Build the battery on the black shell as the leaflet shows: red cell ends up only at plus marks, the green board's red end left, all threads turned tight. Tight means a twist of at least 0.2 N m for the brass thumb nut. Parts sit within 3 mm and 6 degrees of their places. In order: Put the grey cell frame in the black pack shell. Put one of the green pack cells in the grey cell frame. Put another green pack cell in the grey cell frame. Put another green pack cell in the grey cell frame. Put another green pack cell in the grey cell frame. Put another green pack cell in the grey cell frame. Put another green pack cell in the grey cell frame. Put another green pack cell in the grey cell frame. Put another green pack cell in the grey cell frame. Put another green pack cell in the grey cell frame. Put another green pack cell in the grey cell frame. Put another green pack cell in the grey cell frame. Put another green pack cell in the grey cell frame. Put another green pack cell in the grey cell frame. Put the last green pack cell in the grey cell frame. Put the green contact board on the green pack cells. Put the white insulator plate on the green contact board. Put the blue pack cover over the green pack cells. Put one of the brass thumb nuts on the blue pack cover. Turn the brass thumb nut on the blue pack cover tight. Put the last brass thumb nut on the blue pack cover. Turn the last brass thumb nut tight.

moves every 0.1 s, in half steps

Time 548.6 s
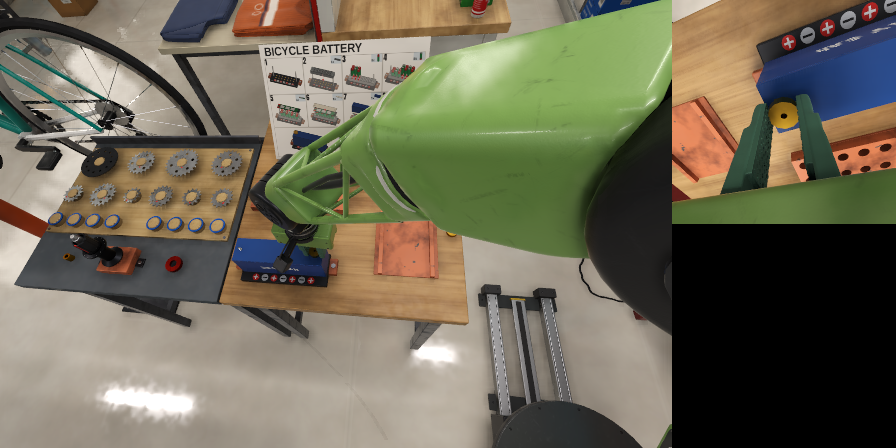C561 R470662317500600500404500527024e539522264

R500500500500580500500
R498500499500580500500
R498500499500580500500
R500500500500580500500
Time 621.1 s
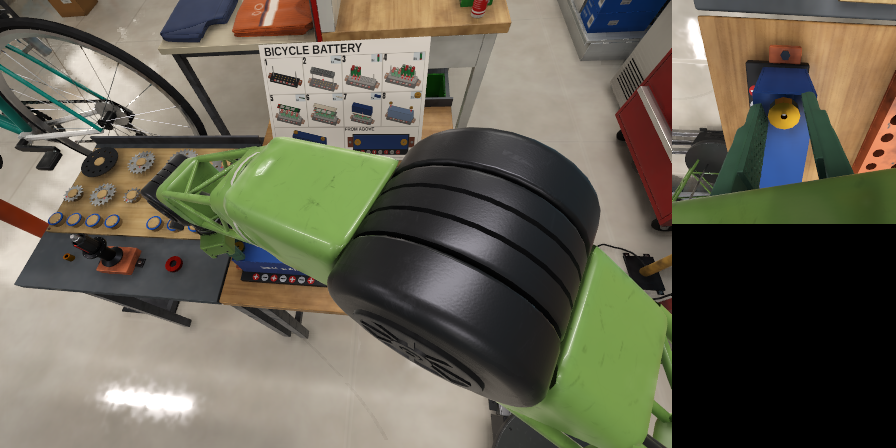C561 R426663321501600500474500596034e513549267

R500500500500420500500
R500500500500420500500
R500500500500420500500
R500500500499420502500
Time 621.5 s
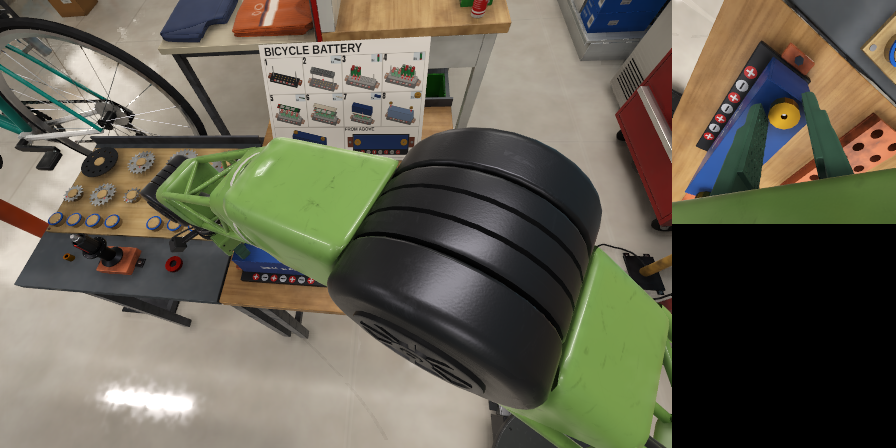C561 R426663321501600500429500570034e513548266

R500500500499420502500
R500500500500420500500
R500500500500420500500
R500500500500420500500
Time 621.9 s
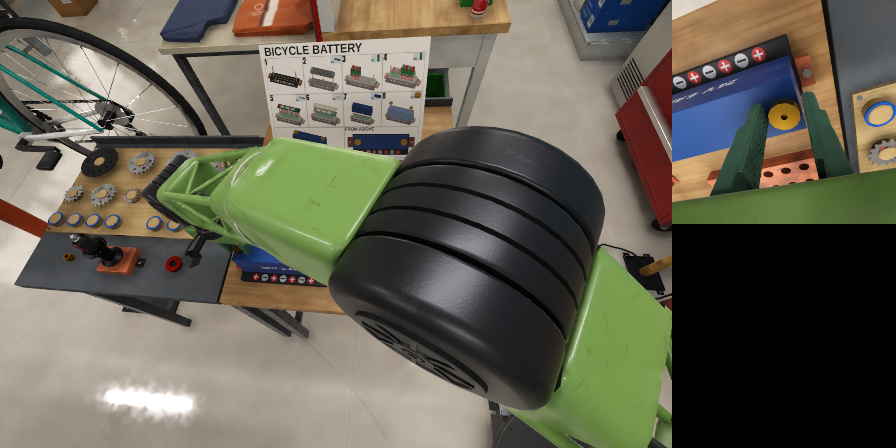C561 R426663321500600500400500510034e514548266

R499500502500418500500
R500500500500418500500
R500500500500420500500
R500500500500420500500
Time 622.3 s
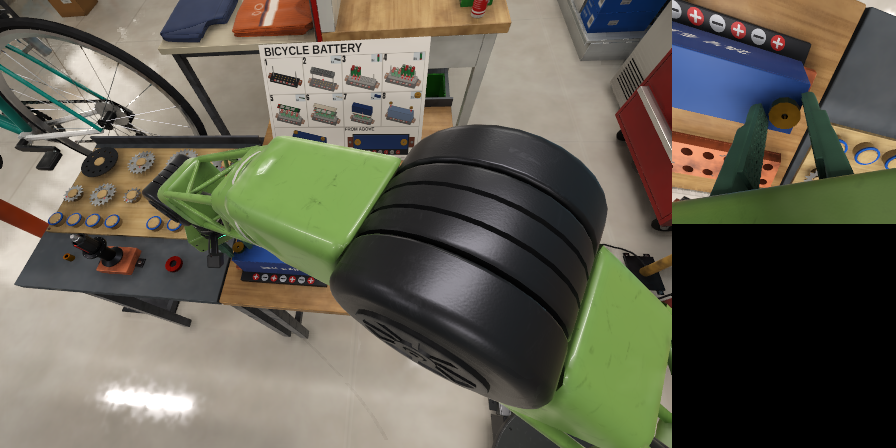C561 R426663322500600500413500451034e514548266

R500502500500420500500
R500500500500420500500
R500500500500420500500
R500502500498420499500
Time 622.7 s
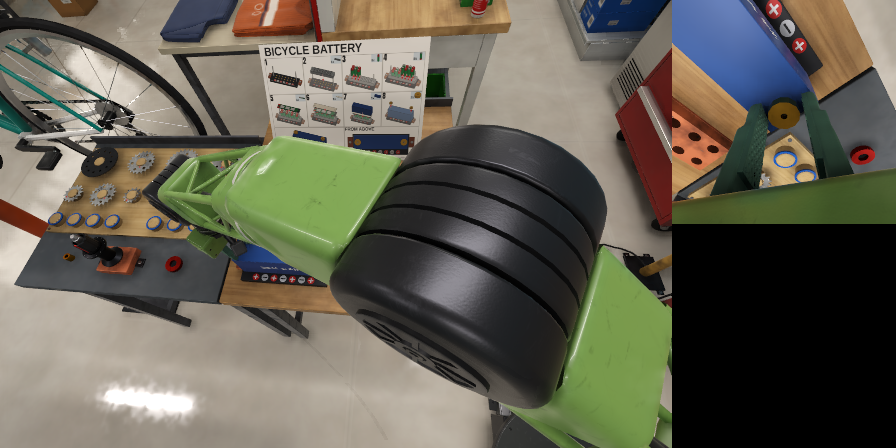C561 R426663321499600500456500410034e514548266

R500500500500420500500
R500500500500420500500
R501500498500420500500
R500502500500420500500
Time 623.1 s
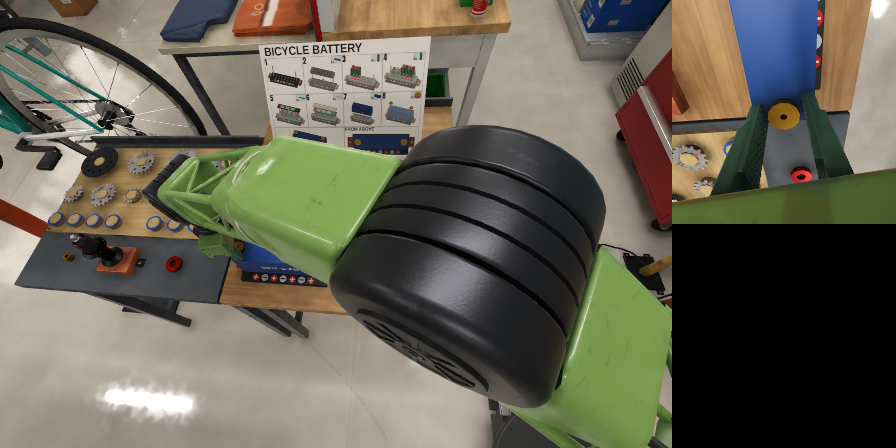C561 R426663321500600500514500401034e514548267

R500500500500418500500
R498500499500418500500
R498500499500420500500
R500500500500420500500
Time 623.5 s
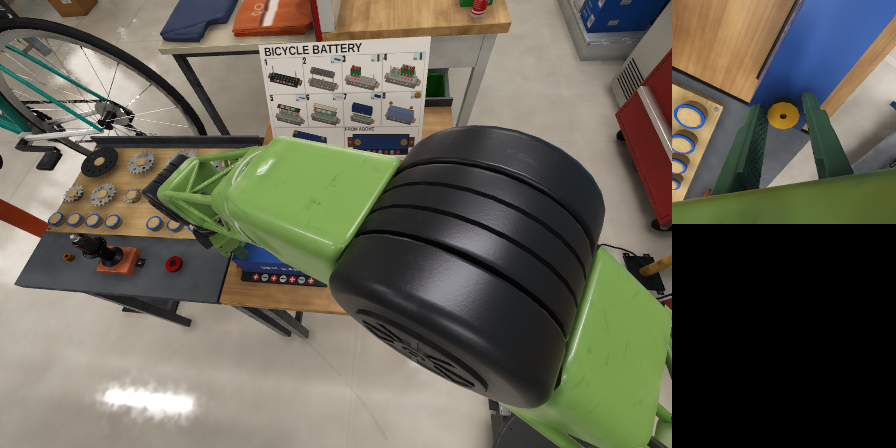C561 R426663321500600500568500427034e514548266

R502500501500420500500
R500500500500420500500
R500500500500420500500
R500500500500420500500
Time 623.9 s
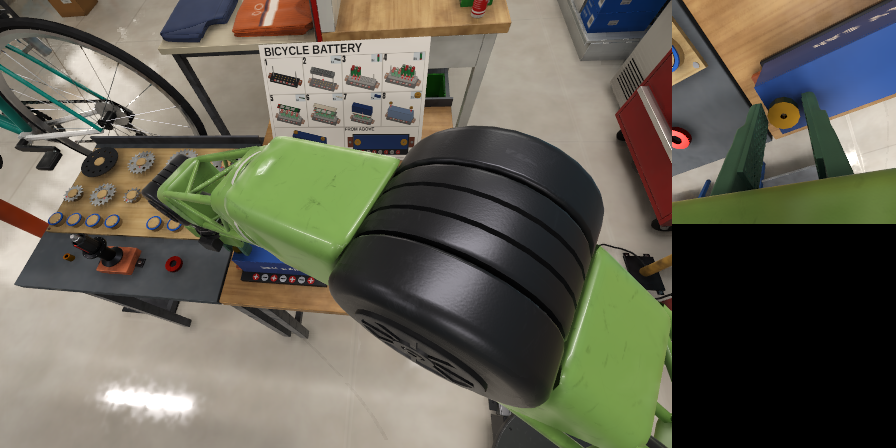C561 R426663321500600500598500479034e514548267

R500500500500420500500
R500500500500420500500
R500500500500420500500
R500500500498422499500
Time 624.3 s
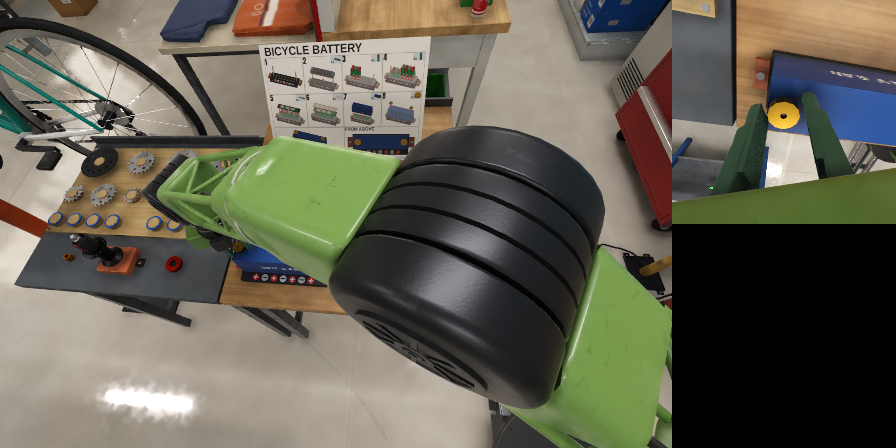C561 R426663321500600500595500531034e514548266

R500502500498446499500
R500502500500478500500
hold
R500500500500500500479
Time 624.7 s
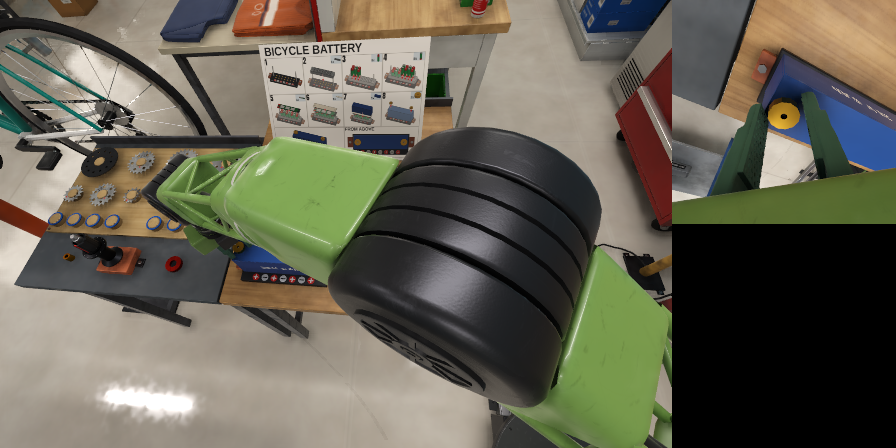C561 R426663321501600500581500559034e513549267

hold
hold
hold
hold
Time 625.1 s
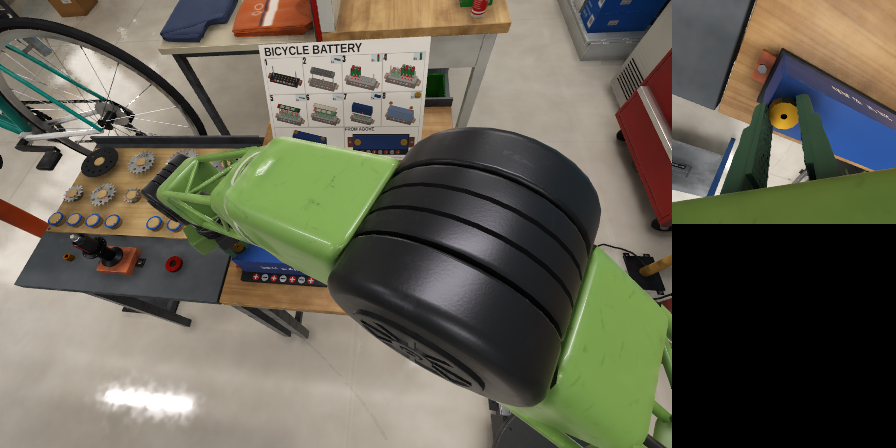C561 R426663321501600500581500559024e513549267

hold
R500500500500534500500
R500500500500568500500
R500500500500580500500
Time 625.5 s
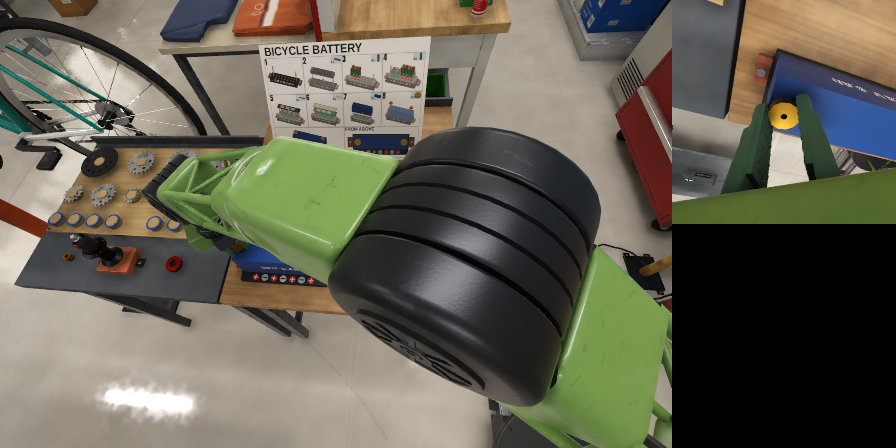C561 R426663321500600499593500537024e513549267

R500500500500580500500
R500500500500580500500
R500500500500580500500
R500500500500582500500
